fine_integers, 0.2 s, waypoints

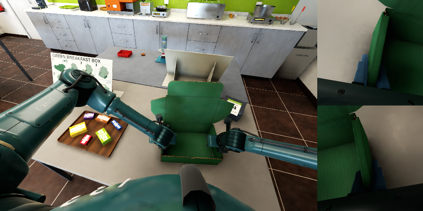R 480 -173 27, 48 7 -88, 15 -99 1, 9. L 445 69 25, 47 8 -88, 16 -99 0, 10. Base. Head 12 45. Camera 107 17 601, 69 15 -71, 21 -98 0
48044,-17336,2745,-30029,-2334,-7730,874,44509,6898,2542,-29963,-2323,-7589,965,0,0,0,2105,7862

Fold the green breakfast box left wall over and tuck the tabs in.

48134,-17321,840,-29959,-2453,-7852,837,44102,6917,1506,-29823,-2186,-7907,920,1,10,3,2079,7836
